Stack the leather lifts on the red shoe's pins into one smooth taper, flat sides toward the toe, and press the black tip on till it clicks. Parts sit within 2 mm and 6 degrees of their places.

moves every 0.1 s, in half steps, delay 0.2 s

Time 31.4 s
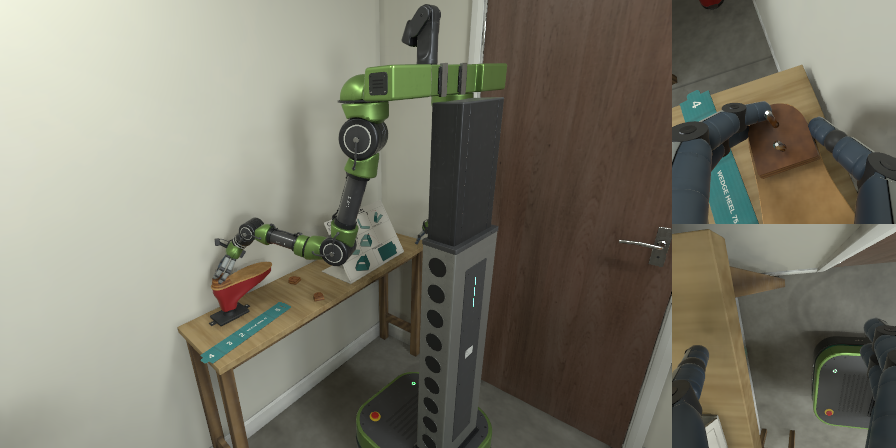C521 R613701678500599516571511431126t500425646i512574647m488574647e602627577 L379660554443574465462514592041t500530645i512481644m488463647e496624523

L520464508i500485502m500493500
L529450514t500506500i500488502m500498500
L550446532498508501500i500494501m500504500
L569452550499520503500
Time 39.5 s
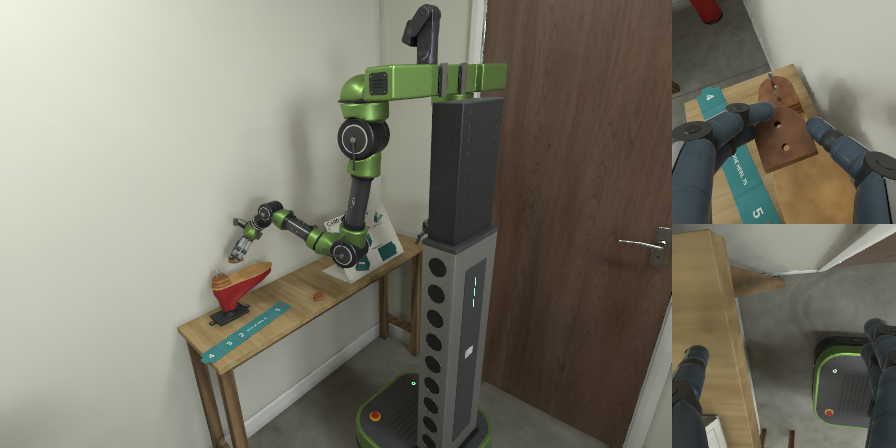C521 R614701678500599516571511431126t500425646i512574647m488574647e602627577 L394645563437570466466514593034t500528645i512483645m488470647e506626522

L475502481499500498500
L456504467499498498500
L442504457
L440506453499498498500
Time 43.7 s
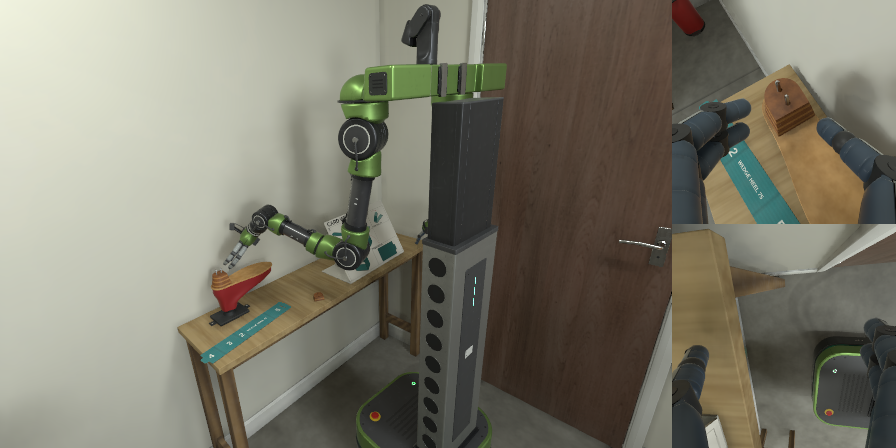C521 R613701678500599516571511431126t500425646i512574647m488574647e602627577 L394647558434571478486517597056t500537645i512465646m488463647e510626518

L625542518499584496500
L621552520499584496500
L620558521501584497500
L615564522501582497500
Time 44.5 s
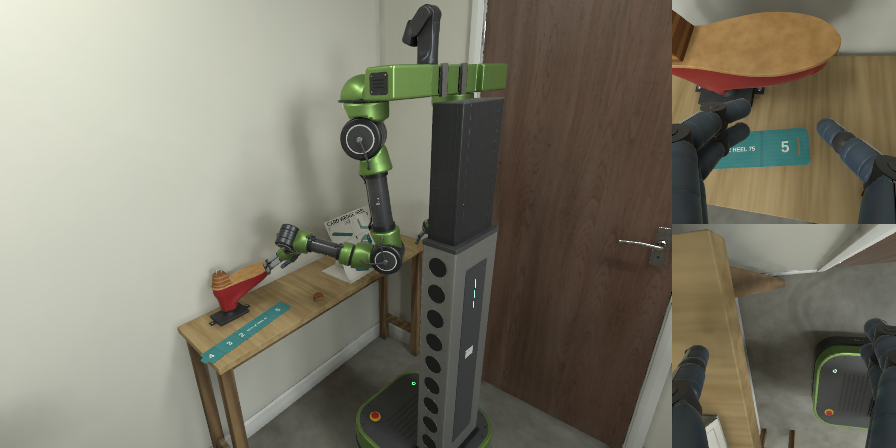C521 R614701678500599516571511431126t500425646i512574647m488574647e602627577 L435662565444574538572520567056t500537645i512464646m488463647e536626509

L610586525501582494500
L605580524501580494500
L595574521501574494500
L578562516503560493500
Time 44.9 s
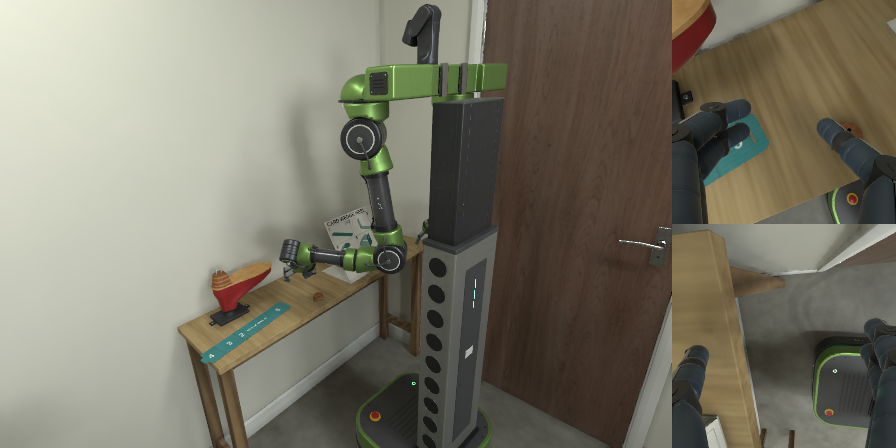C521 R614701678500599516571511431126t500425646i512574647m488574647e602627577 L455676570470575559595518526056t500537645i512464646m488463647e538625508

L557552513501544494500
L537536509499528496500
L518520505
L507508500499506498500
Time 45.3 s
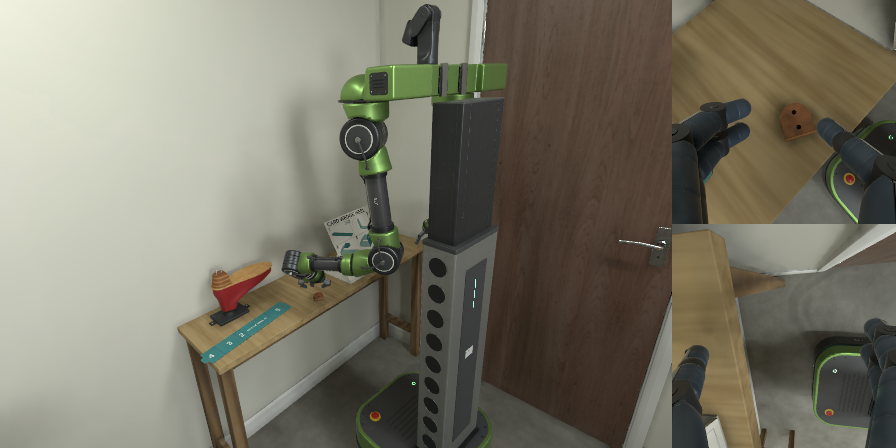C521 R614701678500599516571511431126t500425646i512574647m488574647e602627577 L470688573496574567598516489056t500537645i512464646m488463647e534626508

hold
hold
L501518512
L501538523503502501500
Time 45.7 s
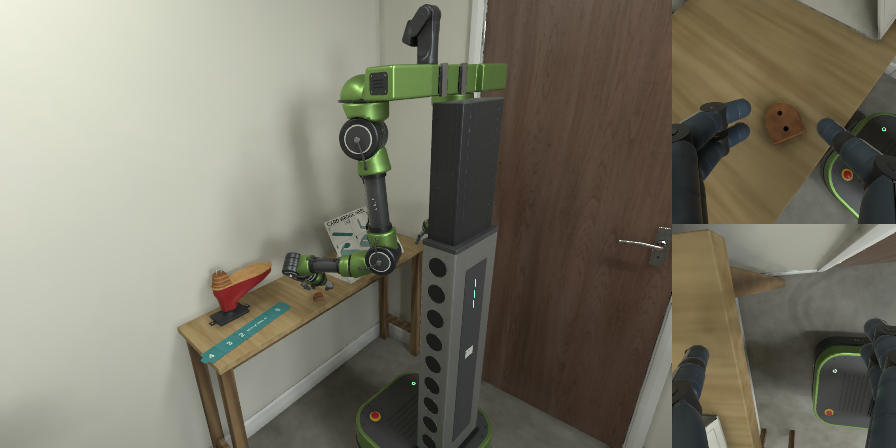C521 R614701678500599516571511431126t500425646i512574647m488574647e602627577 L472691574501575567597514482056t500537645i512464646m488463647e532626508

L500552529
L501550523
L502540513
L502528506
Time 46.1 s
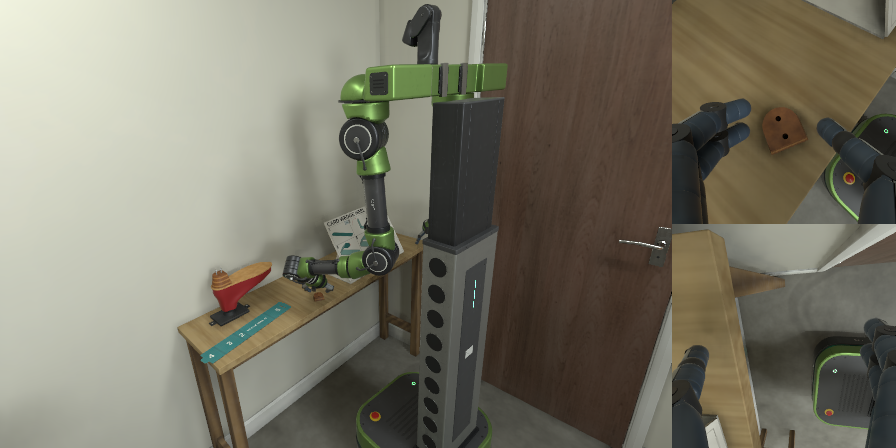C521 R614701678500599516571511431126t500425646i512574647m488574647e602627577 L472696577501574567597515482056t500537645i512464646m488463647e529627509

L501516502
hold
Li500499501
Lt500501501
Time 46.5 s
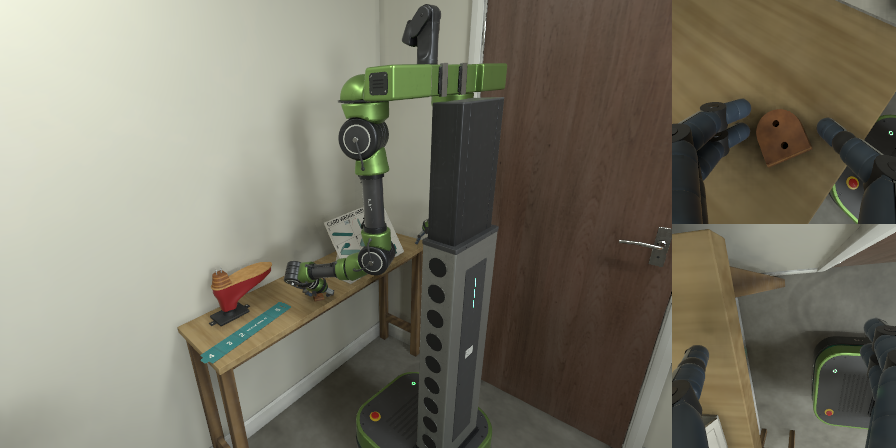C521 R613701678500599516571511431126t500425646i512574647m488574647e602627577 L472701579502574567597515482056t500537645i512464646m488463647e527627510

hold
Lt500502501
Lt500492500i500509499m500509499
Lt500488500i500512500m500512500
Lt500488500i500512500m500512500
Lt500492500m500508500
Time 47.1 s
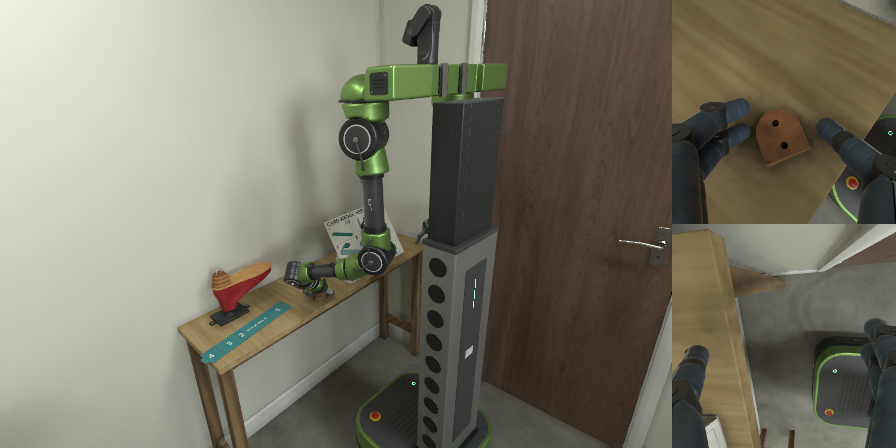C521 R614701678500599516571511431126t500425646i512574647m488574647e602627577 L472701579502574567597514481055t500536646i512465647m488465647e527627510

Lt500495499i500503499m500504499
Lt500490497i500506498m500509497
Lt500483493i500511496m500514495
Lt500489496i500506498m500511497
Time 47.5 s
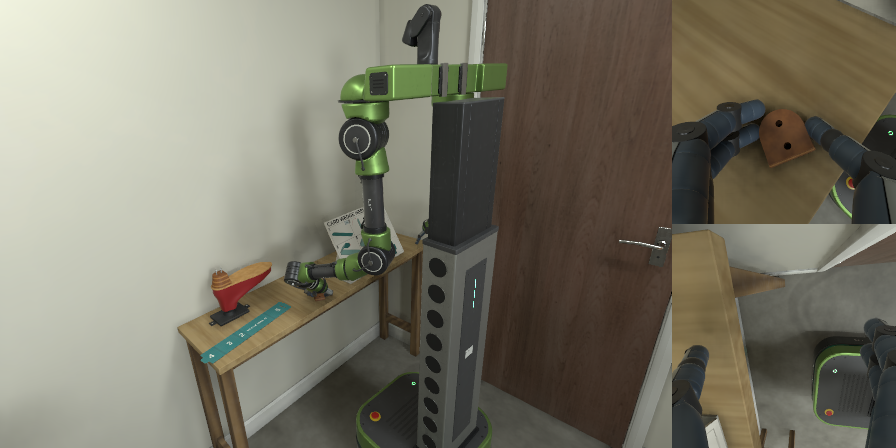C521 R614701678500599516571511431126t500425646i512574647m488574647e602627577 L472702579502574567597515482035t500527646i512476647m488473647e527627510

Lt500497499i500499500m500509498
Lm500511497
hold
Lt500495500i500500501m500511498
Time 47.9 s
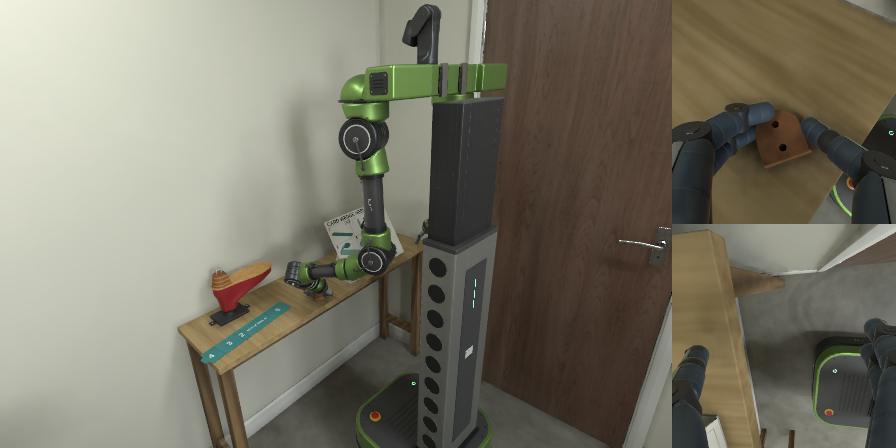C521 R614701678500599516571511431126t500425646i512574647m488574647e602627577 L472702579501574567597515482029t500523644i512483644m488471647e527627510

hold
hold
L499488498t500492498i500501500
L499476498500498500500
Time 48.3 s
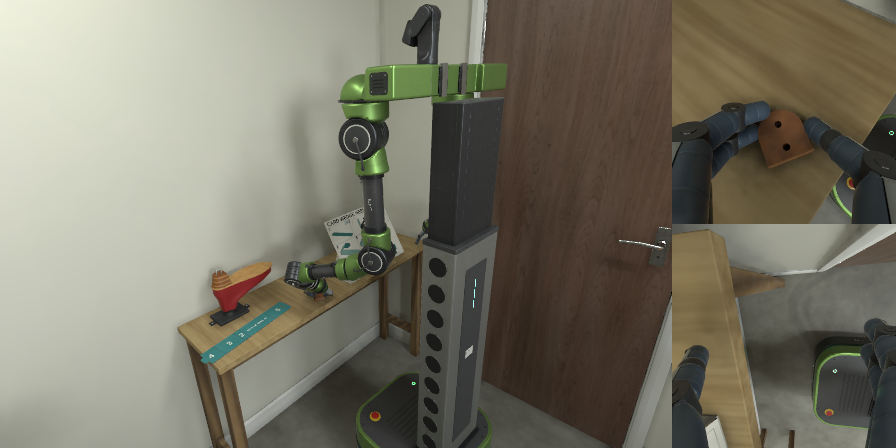C521 R614701678500599516571511431126t500425646i512574647m488574647e602627577 L472702579501574567597515482031t500525645i512480645m488473647e527627510

L491456497498490501500i500501500m500511498
L478440493498480501500
L455424487498464501500
L435414478499446503500
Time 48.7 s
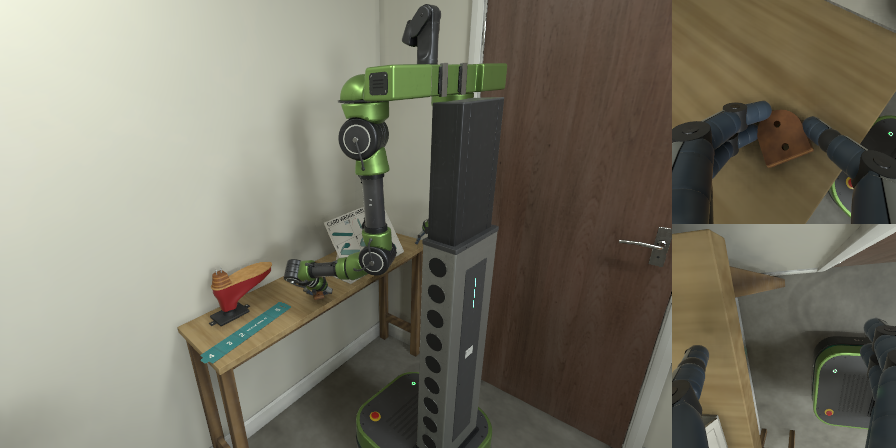C521 R613701678500599516571511431126t500425646i512574647m488574647e602627577 L472698579500574567597515483030t500524645i512481645m488472647e528627509

L417404473498432504500
L407398468498422504500t500491497i500502499m500514496
L400394466498418504500t500489497i500503499m500515496
L400396466499414506500t500488496i500505498m500517495
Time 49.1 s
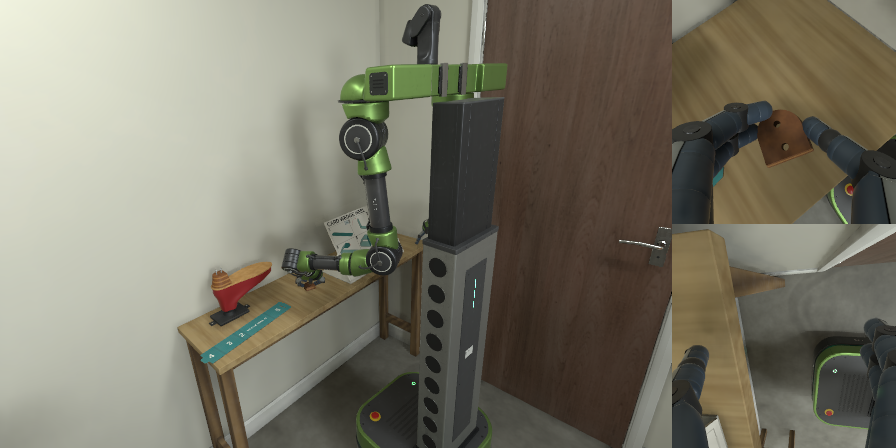C521 R614701678500599516571511431126t500425646i512574647m488574647e602627577 L461685576481575563598516510030t500524645i512482645m488472647e534626508

L400402466499414506500t500487496i500505499m500518495
L401408467501412504500t500485495i500505498m500520494
L400418468502414503500t500485495m500521494
L396426471504414502500t500484495i500503499m500522494
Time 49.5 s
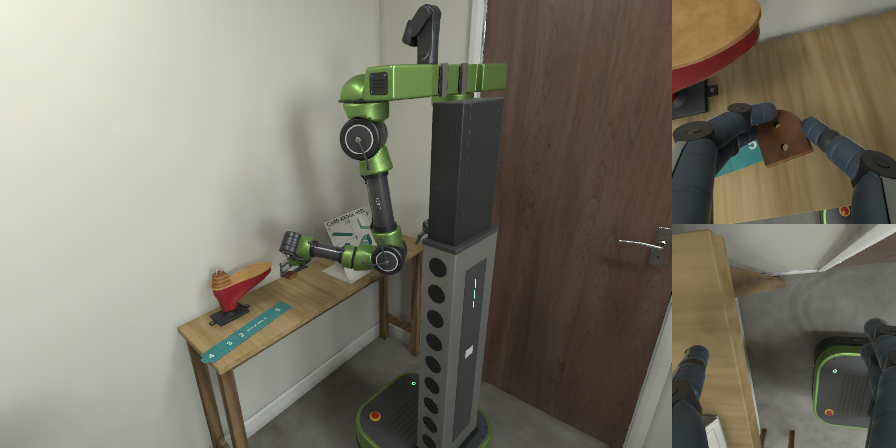C521 R614701678500599516571511431126t500425646i512574647m488574647e602627577 L443667570452575545581519555027t500523645i512486644m488472647e537625507

L391438477503414501500m500522493
L386448484503412501500
L382456489503412501500
L380462493504414502500
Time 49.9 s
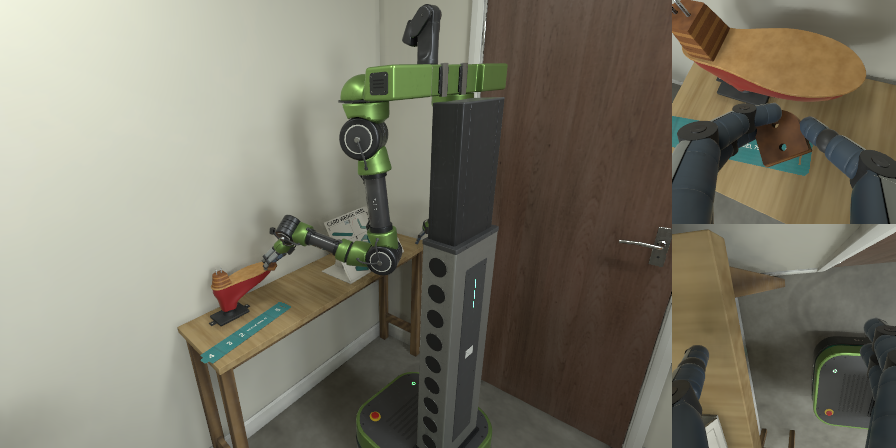C521 R614701678500599516571511431126t500425646i512574647m488574647e602627577 L425654565436575516544519588024t500521644i512490643m488471648e531626509

L389468495504420502500
L401472496504430502500
L423478496502444503500
L445484496502460503500t500487496m500524493
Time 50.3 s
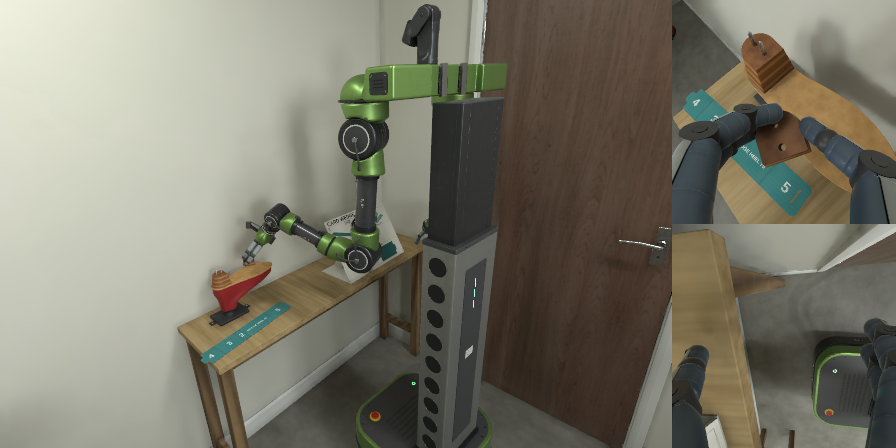C521 R613701678500599516571511431126t500425646i512574647m488574647e602627577 L404648564436575484496517598024t500521644i512490643m488471648e514627516

L469490497501476502500
Lt500489497i500498501m500522493
Lt500495499i500494502m500518495
Lt500497500i500493503m500516496
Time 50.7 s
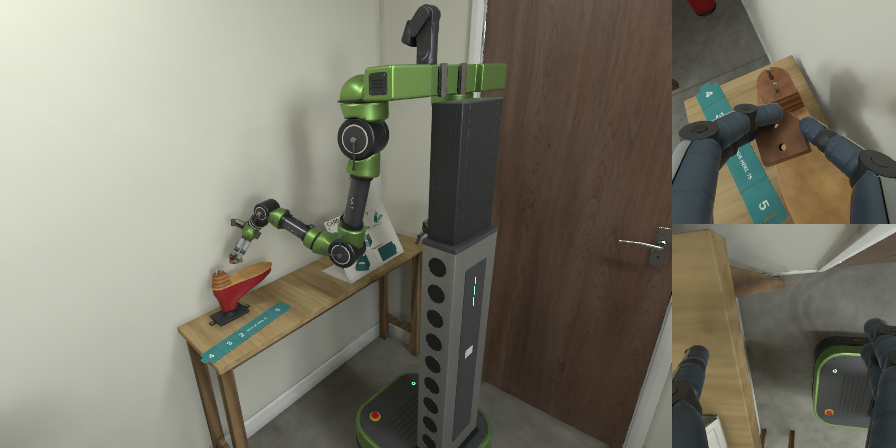C521 R613701678500599516571511431126t500425646i512574647m488574647e602627577 L393645563441575469469515594024t500521644i512490643m488471648e503625523

Lt500496499i500494502
Lt500494498m500514496
L493500493t500492498i500499500
L476502482
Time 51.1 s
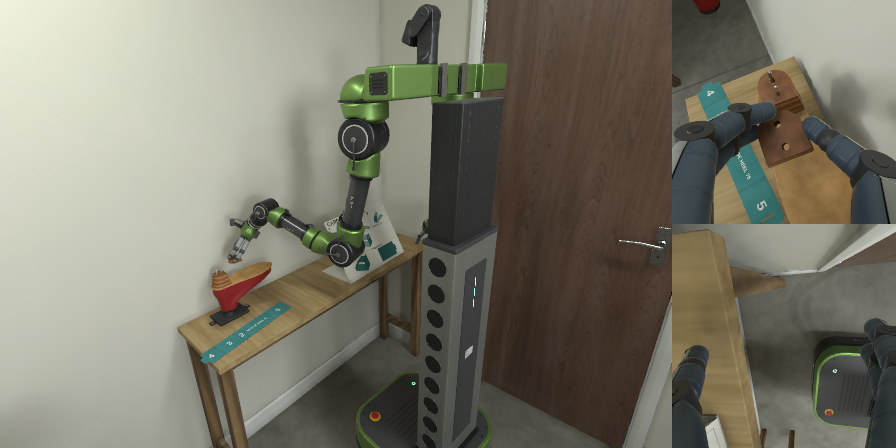C521 R614701678500599516571511431126t500425646i512574647m488574647e602627577 L393645563442575468467515593029t500524646i512484645m488473647e503625523

L459502467498498501500
L446504459498496501500
L444504456
L450504461500496500500
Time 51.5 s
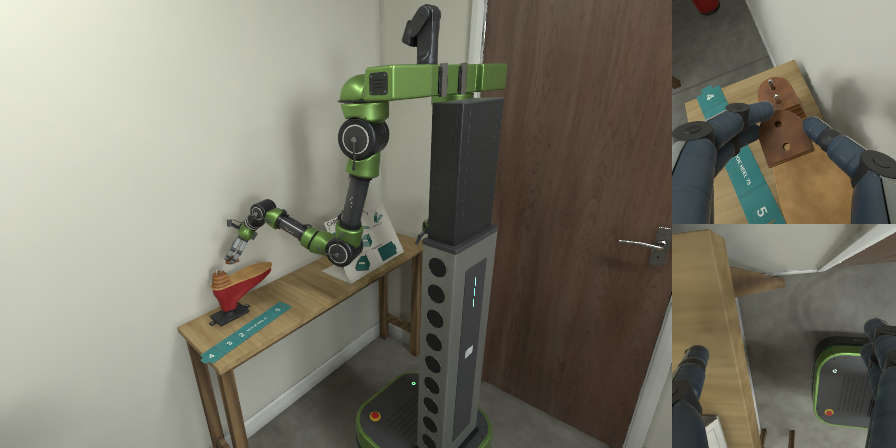C521 R614701678500599516571511431126t500425646i512574647m488574647e602627577 L390645561442574467467515593029t500525646i512483645m488473647e501625523

L463504469
L478506481
L491510489
L497514495
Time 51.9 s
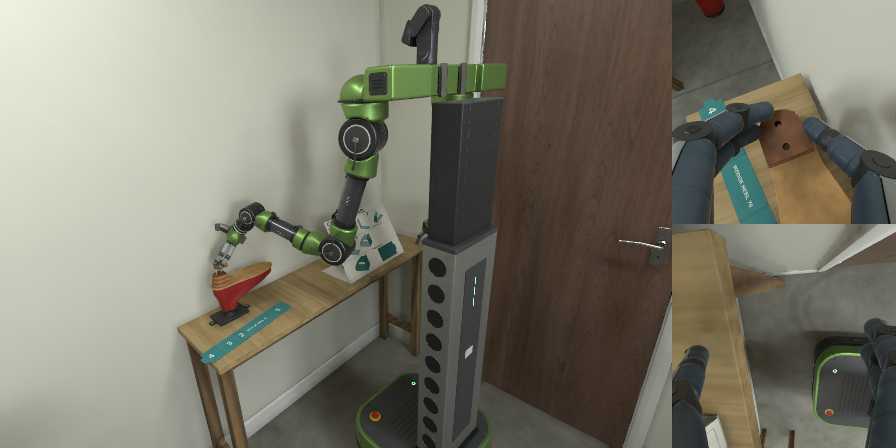C521 R613701678500599516571511431126t500425646i512574647m488574647e602627577 L380646555443574466465516592029t500525646i512483645m488473647e495623524

L501514497
L502510499
hold
hold
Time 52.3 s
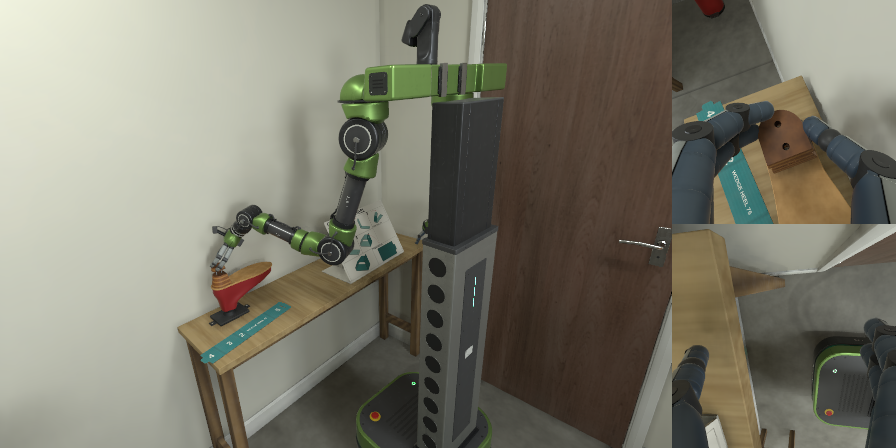C521 R613701678500599516571511431126t500425646i512574647m488574647e602627577 L379648553443574465465516592029t500524646i512483645m488473647e495623524

hold
hold
hold
hold
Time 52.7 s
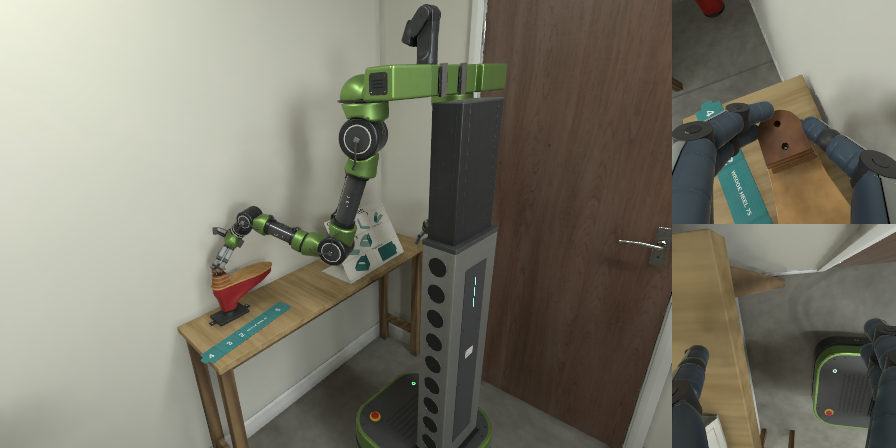C521 R613701678500599516571511431126t500425646i512574647m488574647e602627577 L379649553443574465465516592029t500524646i512483645m488472647e495623524

L503498501
hold
hold
hold
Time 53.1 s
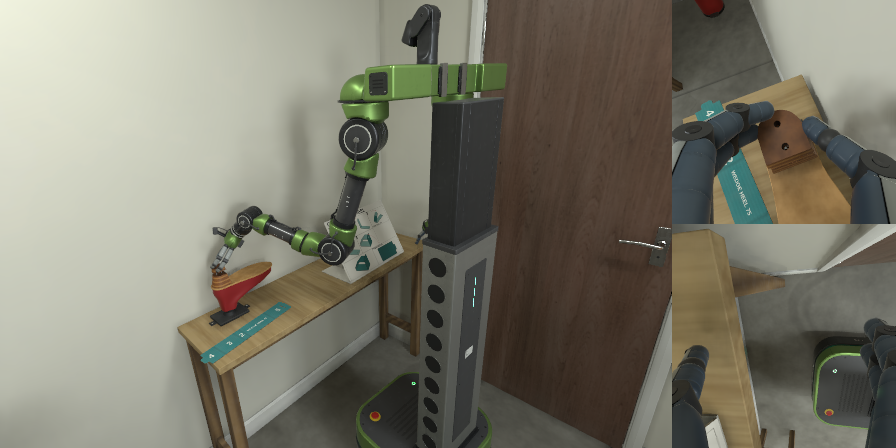C521 R613701678500599516571511431126t500425646i512574647m488574647e602627577 L379649553443574465465516592029t500524646i512483645m488472647e495623524

L502504499
L502508499
L502516499
L502518499
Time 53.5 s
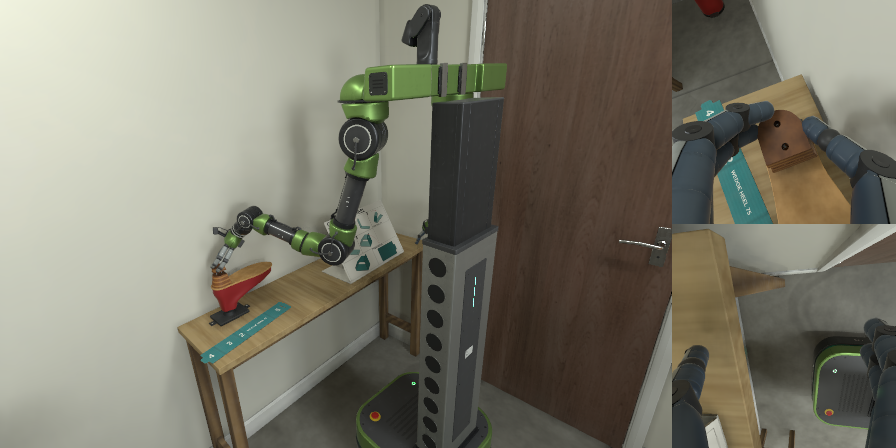C521 R613701678500599516571511431126t500425646i512574647m488574647e602627577 L379649554442574466465516592029t500524646i512483645m488472647e495623524

L502518499
L502514499
hold
hold
